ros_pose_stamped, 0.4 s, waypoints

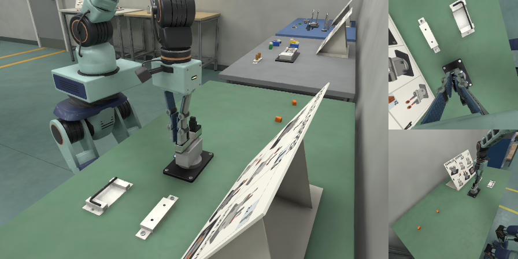R 534 -151 121, -1 0 -100, -100 1 1, 9. Base. Camera 919 -599 455, -53 70 -48, 80 60 0
pose: {position: {x: 0.5344, y: -0.1508, z: 0.1211}, orientation: {x: 0.705, y: -0.709, z: 0.000, w: 0.003}}
gripper: {position: 0.0090}
base: {forward: 0.0000, left: 0.0000, turn_left: 0.000}

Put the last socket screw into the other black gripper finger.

pose: {position: {x: 0.5307, y: -0.1489, z: 0.1220}, orientation: {x: 0.486, y: -0.874, z: -0.002, w: 0.006}}
gripper: {position: 0.0077}
base: {forward: -0.0001, left: -0.0002, turn_left: 0.000}
